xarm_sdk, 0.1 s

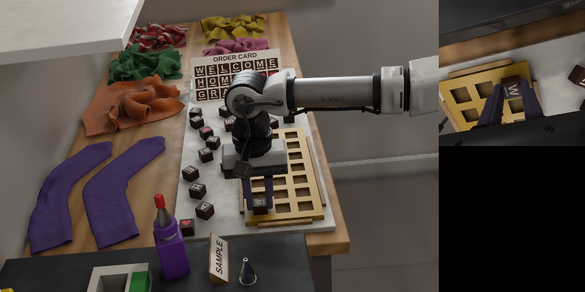R 660 380 44, 0 1 -100, 98 20 0, 25. Camera 485 1137 671, 25 -81 -54, -97 -22 -12
arm.set_servo_cartesian([660.1, 380.5, 44.1, -179.8, -0.5, 101.4])
arm.set_gripper_position(196)

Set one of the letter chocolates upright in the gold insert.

arm.set_servo_cartesian([660.1, 380.5, 38.1, -179.8, -0.4, 101.4])
arm.set_gripper_position(177)
